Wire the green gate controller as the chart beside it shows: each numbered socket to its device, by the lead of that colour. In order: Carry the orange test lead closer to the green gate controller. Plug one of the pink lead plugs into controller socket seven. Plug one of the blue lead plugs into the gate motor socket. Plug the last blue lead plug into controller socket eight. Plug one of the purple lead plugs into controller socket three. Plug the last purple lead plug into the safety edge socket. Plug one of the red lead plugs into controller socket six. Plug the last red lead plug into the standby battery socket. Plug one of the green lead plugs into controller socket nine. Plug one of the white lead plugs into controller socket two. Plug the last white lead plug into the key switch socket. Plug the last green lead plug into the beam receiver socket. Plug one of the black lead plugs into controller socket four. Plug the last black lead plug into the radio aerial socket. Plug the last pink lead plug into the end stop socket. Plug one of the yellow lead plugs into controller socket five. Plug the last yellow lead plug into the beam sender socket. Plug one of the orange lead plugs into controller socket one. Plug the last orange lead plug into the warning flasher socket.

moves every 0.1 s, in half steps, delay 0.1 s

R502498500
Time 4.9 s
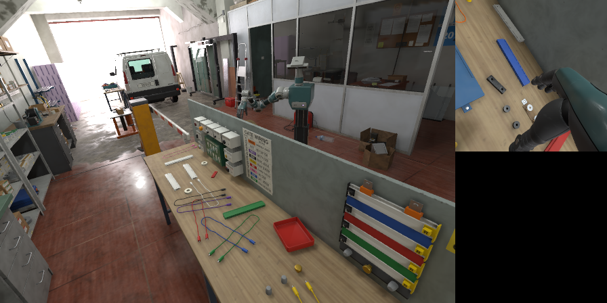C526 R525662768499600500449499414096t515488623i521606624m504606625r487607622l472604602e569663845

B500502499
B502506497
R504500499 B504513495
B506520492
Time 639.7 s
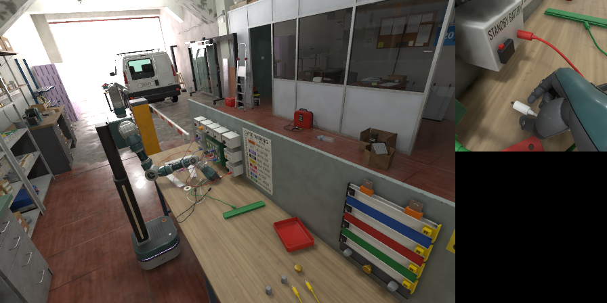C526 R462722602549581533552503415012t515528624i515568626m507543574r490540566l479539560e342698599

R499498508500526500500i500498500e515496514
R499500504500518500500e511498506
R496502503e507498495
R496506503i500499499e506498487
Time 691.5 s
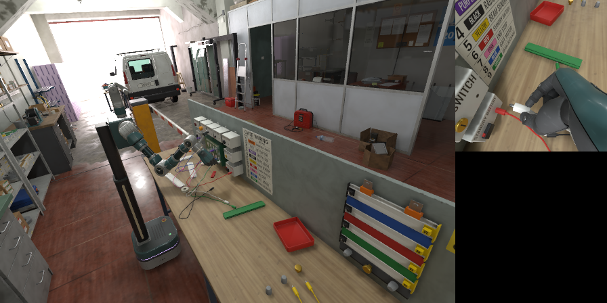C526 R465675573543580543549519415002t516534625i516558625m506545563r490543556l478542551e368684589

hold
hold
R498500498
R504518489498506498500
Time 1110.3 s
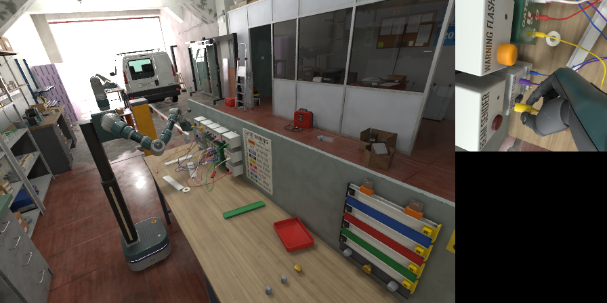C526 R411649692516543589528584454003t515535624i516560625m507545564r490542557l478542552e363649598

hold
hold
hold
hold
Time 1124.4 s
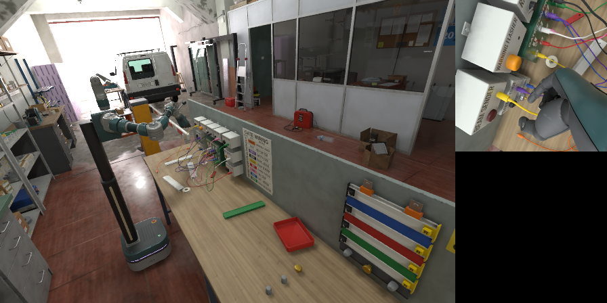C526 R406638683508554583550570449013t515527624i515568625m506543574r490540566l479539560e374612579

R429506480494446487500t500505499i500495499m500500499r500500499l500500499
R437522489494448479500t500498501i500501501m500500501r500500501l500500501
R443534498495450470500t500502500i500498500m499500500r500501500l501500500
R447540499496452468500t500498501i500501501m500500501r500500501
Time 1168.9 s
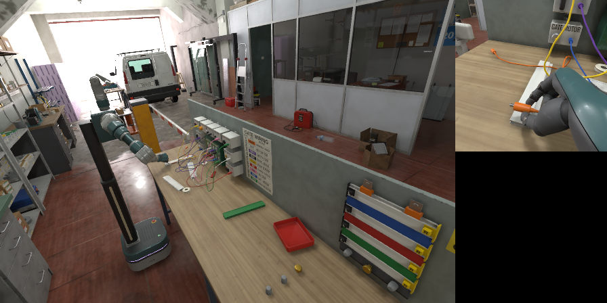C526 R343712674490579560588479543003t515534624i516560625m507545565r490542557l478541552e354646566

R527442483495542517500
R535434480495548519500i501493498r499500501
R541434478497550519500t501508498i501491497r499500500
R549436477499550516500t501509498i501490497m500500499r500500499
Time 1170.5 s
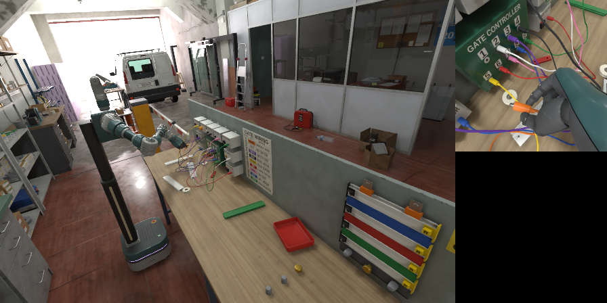C526 R401676655532579553567521429003t516534624i516560625m507544564r490542557l479541552e364632567

R599518497505524503500t500508498i501492498
R591522508502520502500t500510497i501491497m500500499e516508542
R578522518500516500500t501511497i502489497r499501499l500500499e519508551
R559518524500510500500t501512497i502488496
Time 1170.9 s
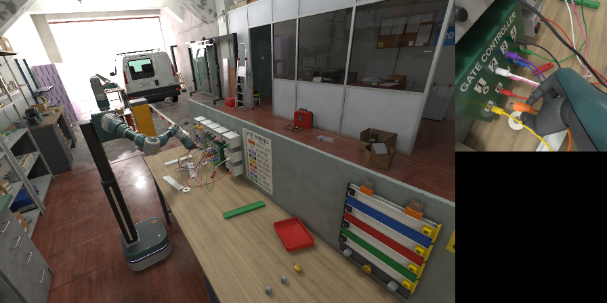C526 R422680654538578549553525419002t516534624i516560625m507544565r490542557l479541552e366633573

R540514521500506500500t501513496i502486495m500501499
R520506511t501514496
R505502505t501510497i502489496r500500499l500501500
Rt500506498i501494498
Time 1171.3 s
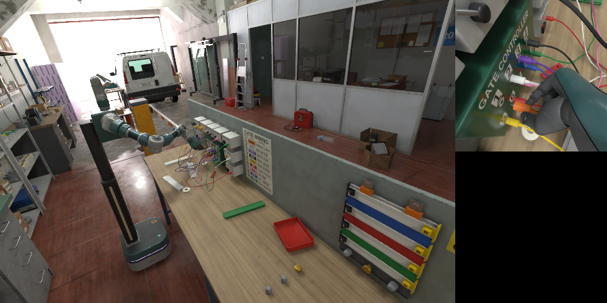C526 R432683658540578547549525416002t516535624i516559625m507545563r490543556l478541551e368635581

Rm500499501r500500501l500500501
Rl501499501
Rr500499501
Rm500500501
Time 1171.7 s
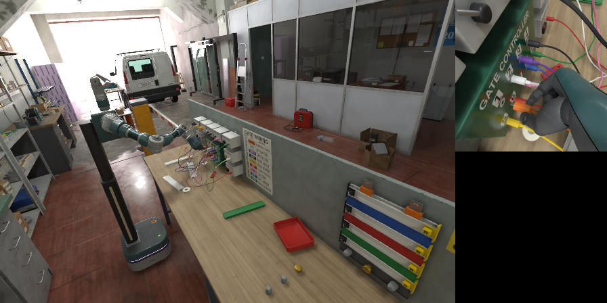C526 R432683658540578547549525417003t516534624i516560625m507545564r490543557l478541552e368635581

hold
R501498504497504507500
R505500507493506516500
R508498511492506514500
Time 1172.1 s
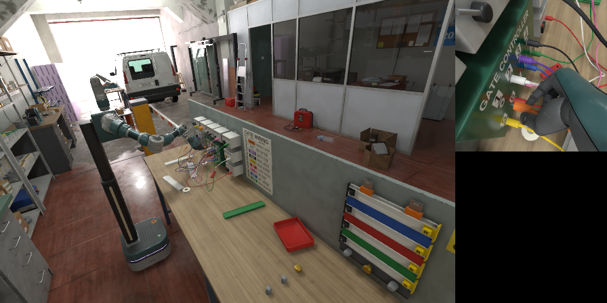C526 R433684658539580546547526415003t516534624i516560625m507545565r490542557l478541552e369635582

R508498509
R505498505
R502498502
R500498502
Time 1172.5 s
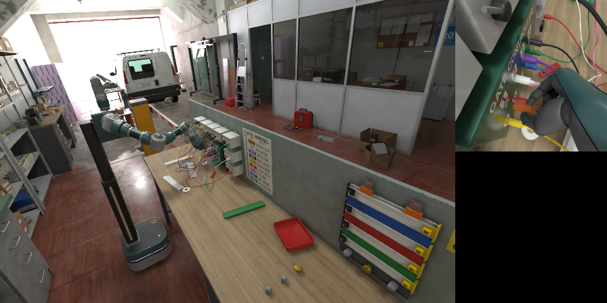C526 R435684660536583543544525414003t516534624i516560625m507545565r490542557l478541552e370635587

hold
hold
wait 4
R496496501
hold
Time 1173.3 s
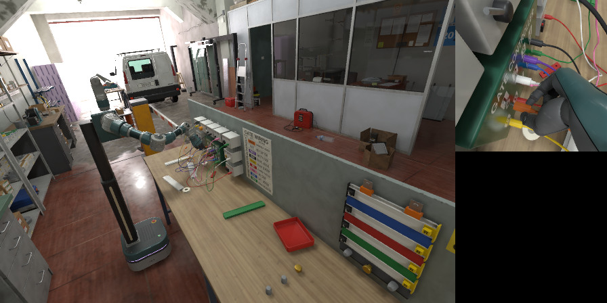C526 R435684660536583543544525414003t516534624i516560625m507545565r490542557l478541552e370635588

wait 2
R498500500
R500500502
R503500504
R503498506
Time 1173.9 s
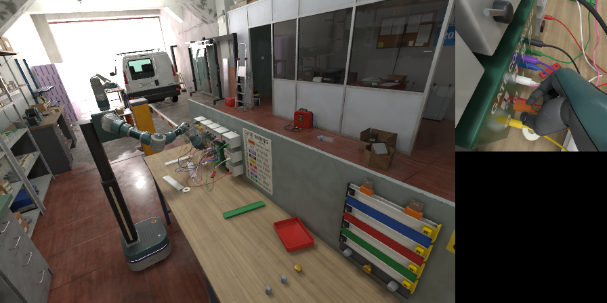C526 R435684660536583543544525414003t516534624i516560625m507545565r490542557l478541552e370635588

R501498504
hold
hold
R500498502t501507498i501492497
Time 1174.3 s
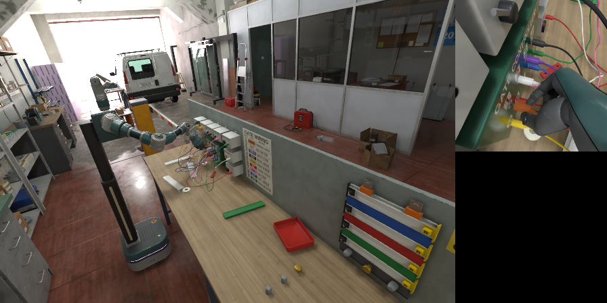C526 R436684661536583543544525414003t515534624i516560625m507545565r490542557l478541552e370635589

R503498504t501508498i501491497m500500499r500501499
R503498506t501509498i501490497
R503498506t502511497i502489497l500501499
R505498505t503513496i502487496m500500499
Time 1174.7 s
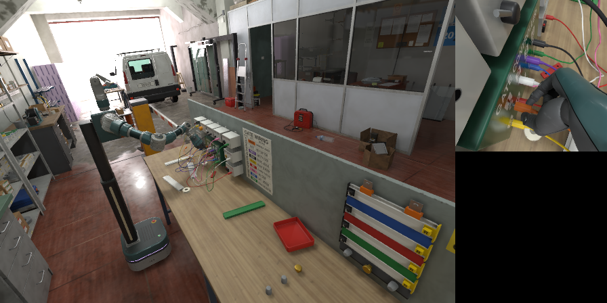C526 R436684661536583543544525414002t514534624i516560625m507545564r490543557l478541552e370635589

Rt503515495i502485494r500500499
R503498504t504516494i503483493
Rt504518494i503481493
hold
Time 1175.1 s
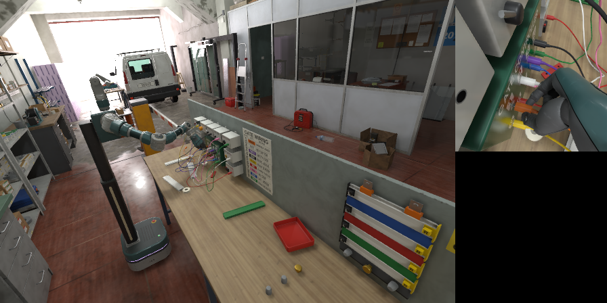C526 R437684661536583543544525414001t514535624i516559625m507545563r490543556l478542551e371635590

Rt505518494
hold
hold
R503498506
hold
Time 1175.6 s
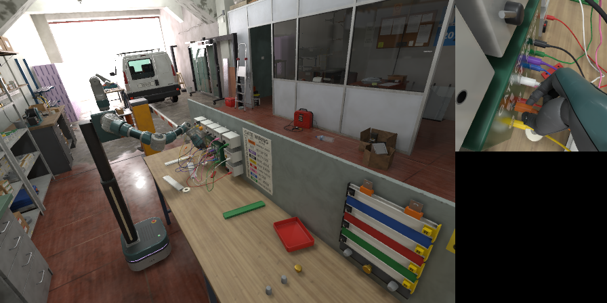C526 R437684661536583542544525414001t514535624i516559625m507545563r490543556l478542551e371635590

R503498506
hold
R503498506
hold
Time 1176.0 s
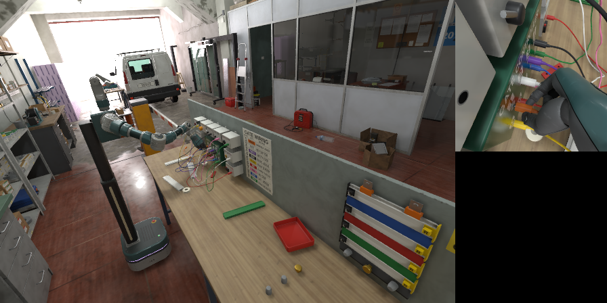C526 R437684661535583542544525414001t513535624i516559625m507545563r490543556l478542551e371635590

hold
R501496504t504509498i502490497
Rt501500500i500499500
R499498504t500499500i500501500
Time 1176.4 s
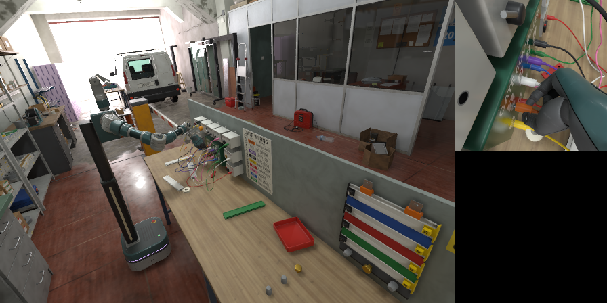C526 R437684661535583542544525414001t513535624i516560625m507545563r490543556l478542551e371635590

R496500503500498500500t500499500i500501500
R483504495498492500500t500498500i500502500
R471510487498488498500t500497500i499502500
R474520488t501495500i500504500m500500503r500499502l501498502e494500477
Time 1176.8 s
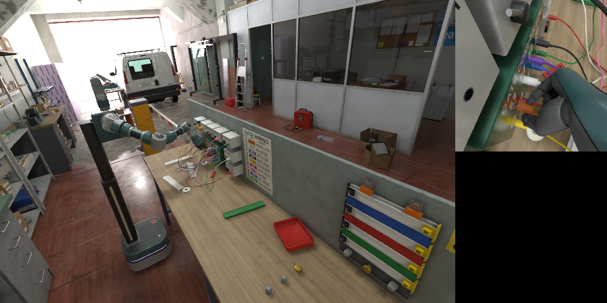C526 R437684662534583543546525415005t513533624i515562626m507545563r490543556l478542551e371635589

R486524499500496500500i500503500m500499504r500498506l500499503
R495518505m499499508r500499505l501498506
Rt501499500l500500504
Rr500498503l500500502
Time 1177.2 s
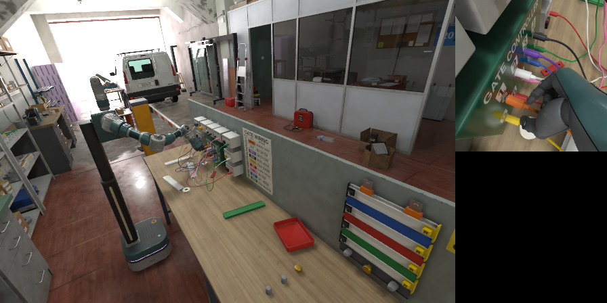C526 R434688660533584544549525417011t514529624i515566626m507543568r490541561l478540554e370636587

Rm500500502r500498503l500500502
Rm500500502r500499503
Rm500500502
Rt500505500i500494500m500500502r500501502l501499502
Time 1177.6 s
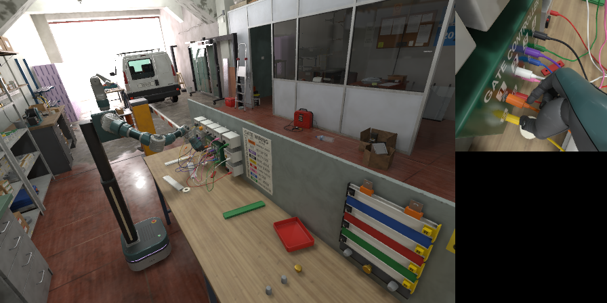C526 R433689660533584544549525416011t515528624i515566626m506543572r490540565l478540558e369636587

hold
Ri500493500
Rt501504500i501493500
Rt500504500i501493500
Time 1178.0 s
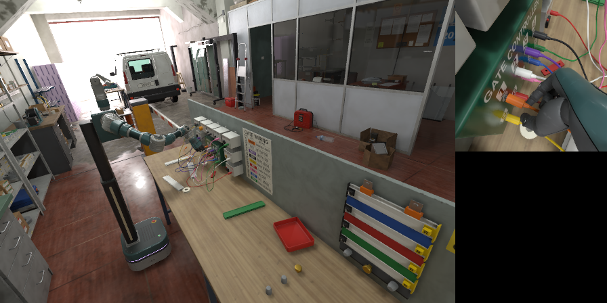C526 R434689660533584544549525416003t515533624i516559626m506543574r490540566l479539560e369636587

Rt500504500i501493499
Rt500504500i501493499
Rt500504500i501494498
R498496498t500505500
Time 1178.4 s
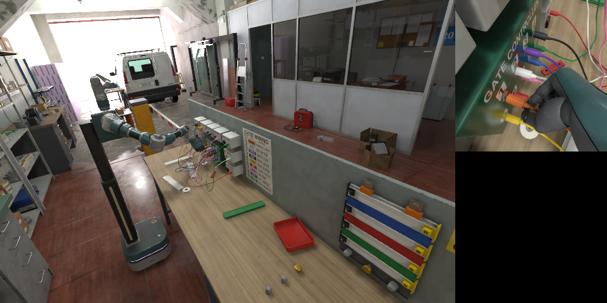C526 R434689660533584544549525416000t515538624i517551625m506543574r490540566l479539560e369636587

R495494497500502498500t500505500
R497492494t500507500
R498492498t500507499
R502492502t500508499
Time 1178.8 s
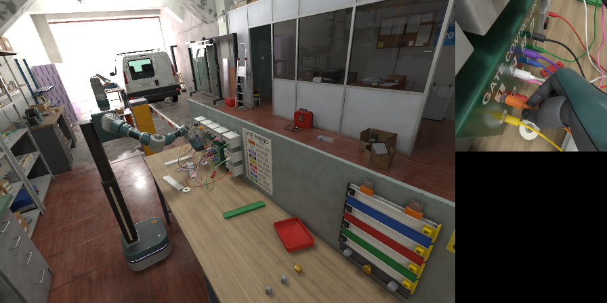C526 R433688660534583544549524416000t515540626i517551625m506543574r490540566l479539560e369636586

R505496505i500496499
R507498505i500497500
R507500507t501510497i501492498r500500499l500500499
R505500507500500500500t502515495i502486495m500500497r500500497l500500497
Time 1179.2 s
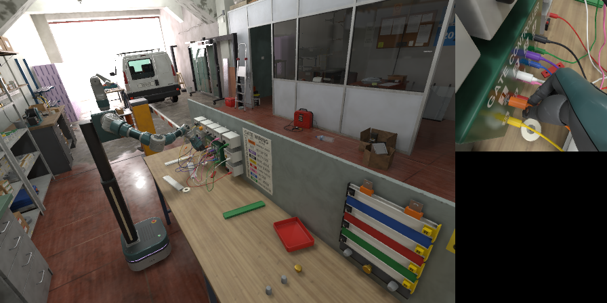C526 R435687660534584543549524416000t514542626i516554626m506544574r490540566l479539560e370635587

R508498509t503516494i503485494l501500497
R508498511t503517494i503484494m500500497r500500497
R508498511t504518494i503482493m500500497r500500497l501501497
R508496511t505519493i503480492m500500497
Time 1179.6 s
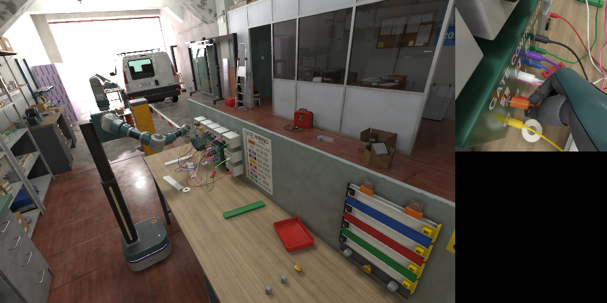C526 R436688660534584543548524416000t512546624i518554626m506544571r490540563l479539557e370636588

Rt505518493i502478491m500500497r500500497l500500498
Rm500500497r500500497l500500498
Rm500500497l500500498
Rm500500497r500501497l500501498
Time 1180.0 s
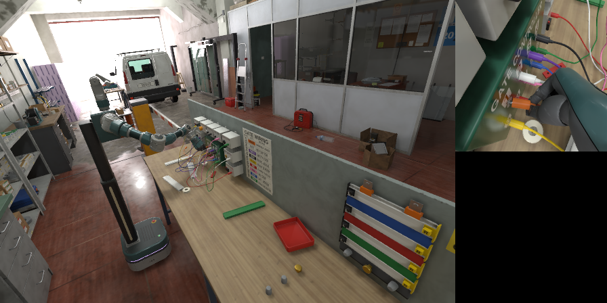C526 R436688660534584543548524416000t510547624i516554626m506544568r490540559l479540553e370636589

R504492511m500500497
R507490519502496500500l500501499
R509490525m500500497r499501499l500501499
R510490525
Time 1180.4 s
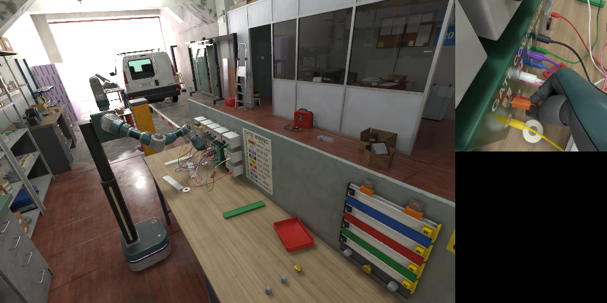C526 R437688661533584543548524416000t510547624i516554626m506545566r490541557l479541552e370636590

R512492522m500500497r500501499
R512492522r500502499
hold
R512492522
hold
R515492528504496497500
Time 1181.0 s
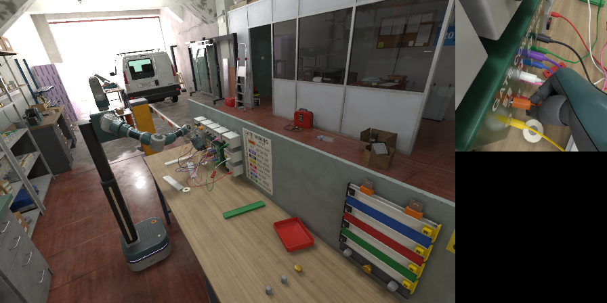C526 R437688661533584543548524416000t510547624i516554626m506545564r490543556l478541551e370636590

R520494535
R523496539503494495500
R523496539
hold
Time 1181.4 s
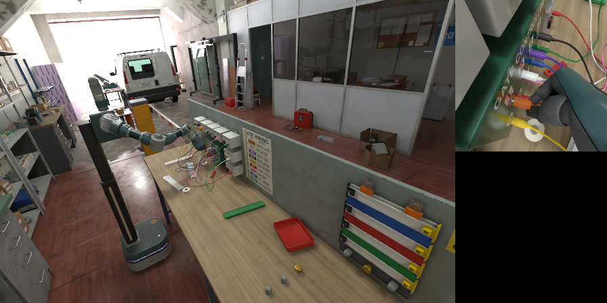C526 R437689662534584543548525416000t509547624i516554626m506545564r490543556l478541551e370637592

R524494534
hold
R520492531
hold
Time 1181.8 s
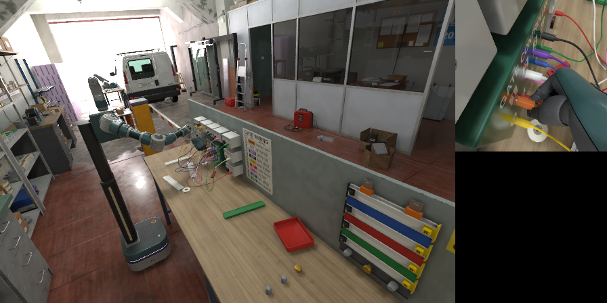C526 R438689663534583544549525416000t506547623i516555627m506546563r490543556l478541551e370637593

hold
R505494517t510512496i503482493m501499501r500499501l500500501
R494494511t509497500i501496497m501499504r500499502l500500503
R491496508t508483501i499509499m500499506r500498505l501498507
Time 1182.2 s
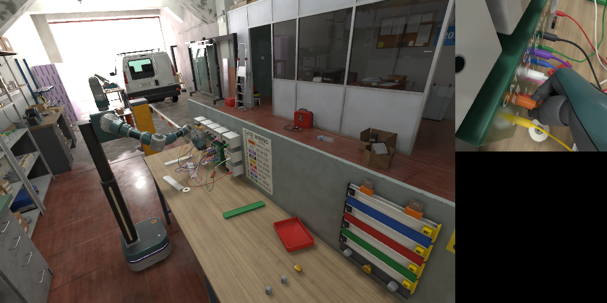C526 R438689664534583545549525417000t507547623i516555626m506545563r490543556l478541551e370637592

Rt507479501i499514499m500499509r500498509l500498505
R495486505t504483501i499515500m500499507r500498509
R499470504t501492500i499507500m500500507r500499507l500500502
R494458499503500495500m499500505r500500504e506482487
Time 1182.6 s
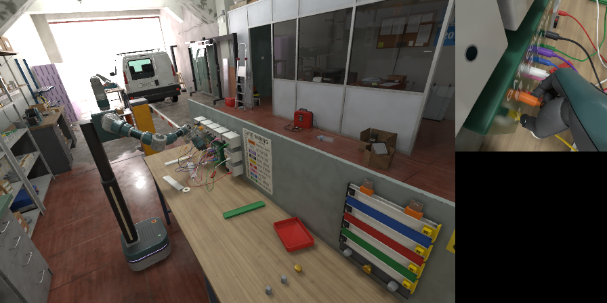C526 R437688665534583545551525417011t515528624i515566625m507544571r490540564l478539557e370636591

R480452489508500488500i500499500m500500502l501500502
R464448480511500480500m500500499r500500499
R453452476514500477500i501494499
R457464477513500479500i500498500r500500498
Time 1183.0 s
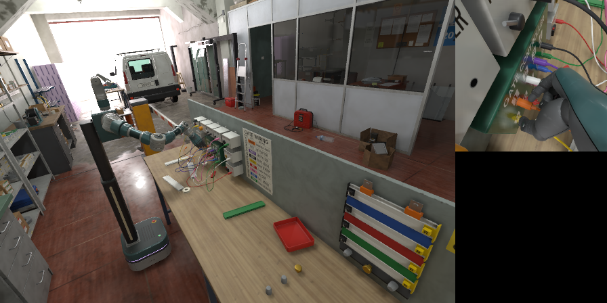C526 R435679663540578549552525418015t515526624i515569625m506544575r490540568l479539559e370634584

R469474483509500484500
R482484491506500489500
hold
R496498501
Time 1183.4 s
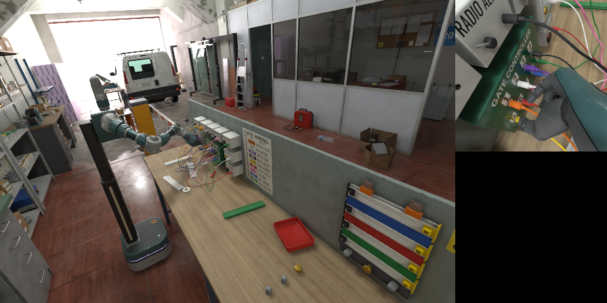C526 R428672659549568554555524420014t515526624i515567625m506544574r490540566l479539559e367634576

hold
hold
R482486499499494504500t500502500i500498500
R459470497496486509500t500499500i499500500
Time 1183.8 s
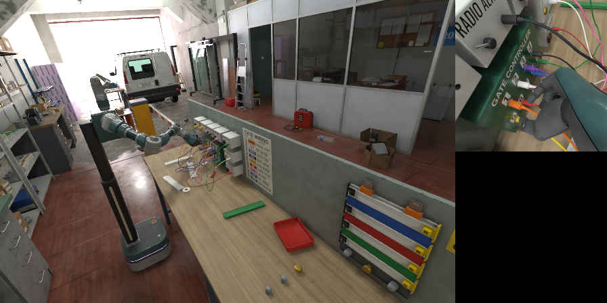C526 R428672659549568555556524420014t515526624i515567625m506544574r490540566l479539559e367634575

R431450498495478515500t500502500i500498500e500464465
R409438502493472519500t500507498i501493498m500500498r500501498l500500499
R394442521495468517500t500499500i500499500m500500501r500501500l500500501
R390458544496468511500t500504499i500496499m500499500r500500499l500499500
